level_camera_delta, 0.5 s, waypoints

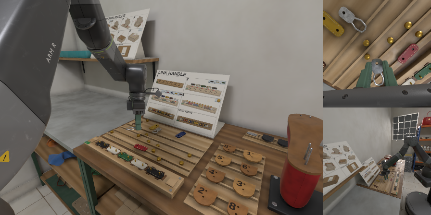R -106 311 610, -4 100 -6, 23 -5 -97, 21. Base. Camera 381, 0 35 94, 100 1 0

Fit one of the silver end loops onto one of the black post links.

R379506463503573493491 B500500500
